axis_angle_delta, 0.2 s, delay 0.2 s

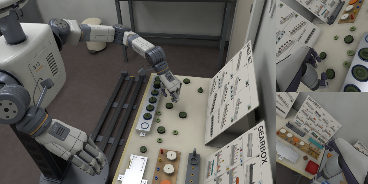R 460 -362 336, 0 0 -100, 100 0 0, 96, tips 15 -12 123, 21 106 124, 4 106 125, -13 107 122, -28 104 102. L 600 172 58, 0 0 -100, -83 56 0, 21, tips 16 -22 106, 17 -71 107, 6 -43 74, -10 -40 66, -21 -39 60. Base. Camera 747 -654 872, -26 70 -67, 96 26 -9

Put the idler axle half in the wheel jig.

right position: 0.0 0.0 0.0
left position: 6.9 7.5 -1.6; rotation: -0.03 -0.04 -1.00 3.1; gripper: 2.1; thumb: 0.0 0.1 0.0; index: 0.0 0.0 0.0; middle: 0.0 0.0 0.0; ring: 0.0 0.0 0.0; little: 0.0 0.0 0.0
base: 0.0 0.0 0.0
